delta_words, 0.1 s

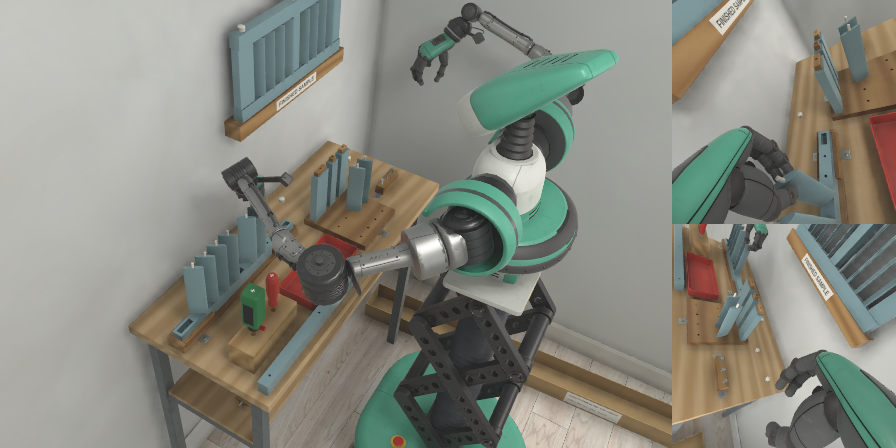R 335 973 1717, 0 100 0, -96 0 -27, 37, tips 14 21 124, 24 73 125, 6 74 126, -10 40 66, -22 39 60. L -138 1090 1229, 3 100 0, -3 0 -100, 10, tips 16 -35 124, 21 -61 125, 4 -60 123, -10 -40 67, -22 -39 60. Base. Camera 1291, 4 68 74, 100 -6 0

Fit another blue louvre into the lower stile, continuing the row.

R right 0 open 1t500500500i500500500m500500500l500500500 L up 2 open 5t500504500i502499500m502498501r500500500l500500500 B500500500
